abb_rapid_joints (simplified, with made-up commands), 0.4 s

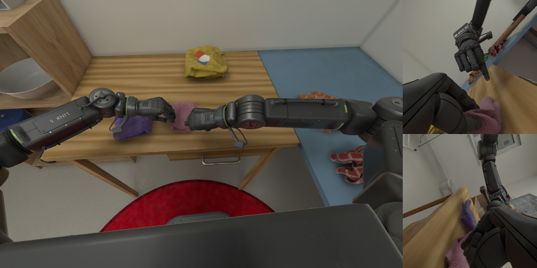R joints 72 51 -91 129 56 -27 -10, 417 -9 840, 41 30 -86, -6 95 30, 0, tips 18 37 68, 15 40 104, 5 37 63, -9 33 55, -19 32 51. L joints 62 53 -78 102 -41 40 96, 466 64 834, 8 -55 -83, 6 84 -54, 6, tips 10 -25 104, 18 -43 106, 3 -43 108, -11 -40 103, -24 -40 92. Torso joints 604. Base. Head -6 57. Camera 123 -7 1265, 54 -5 -84, -10 -100 0
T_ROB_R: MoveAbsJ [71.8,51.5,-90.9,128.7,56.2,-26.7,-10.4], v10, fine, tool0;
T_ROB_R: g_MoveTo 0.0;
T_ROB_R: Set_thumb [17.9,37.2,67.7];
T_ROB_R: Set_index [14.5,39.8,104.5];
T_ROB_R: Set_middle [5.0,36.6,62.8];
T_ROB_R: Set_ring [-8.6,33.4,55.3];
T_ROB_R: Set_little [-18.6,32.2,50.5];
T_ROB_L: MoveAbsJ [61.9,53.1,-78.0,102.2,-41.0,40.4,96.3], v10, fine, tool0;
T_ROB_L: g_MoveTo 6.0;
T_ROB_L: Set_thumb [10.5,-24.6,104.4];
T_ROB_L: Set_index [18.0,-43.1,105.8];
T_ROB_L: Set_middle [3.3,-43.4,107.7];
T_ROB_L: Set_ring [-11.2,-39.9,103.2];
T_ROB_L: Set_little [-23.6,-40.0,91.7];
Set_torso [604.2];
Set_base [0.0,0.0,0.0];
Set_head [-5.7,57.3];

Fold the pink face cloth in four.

T_ROB_R: MoveAbsJ [69.0,47.5,-91.3,123.9,53.4,-25.4,-10.6], v80, fine, tool0;
T_ROB_R: Set_thumb [17.9,37.2,67.6];
T_ROB_R: Set_index [14.6,41.1,105.2];
T_ROB_R: Set_middle [4.7,36.8,63.1];
T_ROB_R: Set_ring [-8.6,33.4,55.1];
T_ROB_R: Set_little [-18.6,32.2,50.4];
T_ROB_L: MoveAbsJ [61.5,53.9,-77.5,101.9,-40.3,41.5,95.4], v20, fine, tool0;
T_ROB_L: g_MoveTo 0.0;
T_ROB_L: Set_thumb [15.1,-51.5,93.9];
T_ROB_L: Set_index [15.3,-26.2,97.9];
T_ROB_L: Set_middle [4.2,-31.4,100.9];
T_ROB_L: Set_ring [-10.6,-38.1,102.4];
T_ROB_L: Set_little [-23.5,-40.7,91.7];
Set_base [0.0,0.1,0.0];
Set_head [-5.7,57.2];
